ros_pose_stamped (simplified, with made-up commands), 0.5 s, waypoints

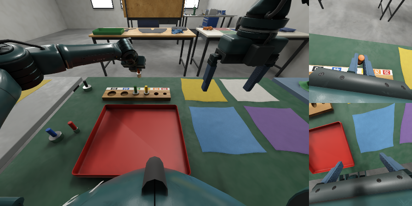R 365 -201 259, 0 0 -100, 0 -100 0, 110. L 705 94 148, 71 -9 -70, -12 -99 0, 15. Base. Head 0 43. Camera 112 0 430, 73 0 -68, 0 -100 0
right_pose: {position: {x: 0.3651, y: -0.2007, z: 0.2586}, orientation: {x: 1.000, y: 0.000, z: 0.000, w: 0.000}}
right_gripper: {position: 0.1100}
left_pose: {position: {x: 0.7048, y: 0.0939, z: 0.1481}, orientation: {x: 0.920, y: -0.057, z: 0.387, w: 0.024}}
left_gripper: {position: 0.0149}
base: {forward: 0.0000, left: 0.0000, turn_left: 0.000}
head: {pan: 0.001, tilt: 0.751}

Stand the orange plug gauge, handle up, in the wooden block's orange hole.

right_pose: {position: {x: 0.3651, y: -0.2007, z: 0.2584}, orientation: {x: 1.000, y: 0.000, z: 0.000, w: 0.000}}
left_pose: {position: {x: 0.6430, y: 0.0013, z: 0.1320}, orientation: {x: 0.917, y: -0.091, z: 0.386, w: 0.037}}
left_gripper: {position: 0.0098}
base: {forward: -0.0001, left: 0.0000, turn_left: 0.000}
